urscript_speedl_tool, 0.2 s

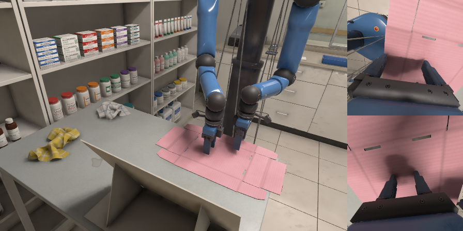R 181 604 780, 0 100 0, 50 0 86, 47. L 319 585 810, -2 100 -3, -48 -3 -88, 94. Base. Camera 1439, 2 50 87, 100 -4 0

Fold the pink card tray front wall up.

speedl(in_tool([-0.012, 0.001, -0.020, 0.00, 0.00, 0.00]), a=5) # right
rq_move(128) # right
speedl(in_tool([0.032, -0.031, -0.007, -0.28, -0.01, 0.00]), a=5) # left
rq_move(0) # left
set_base([-0.002, 0.002, 0.00])
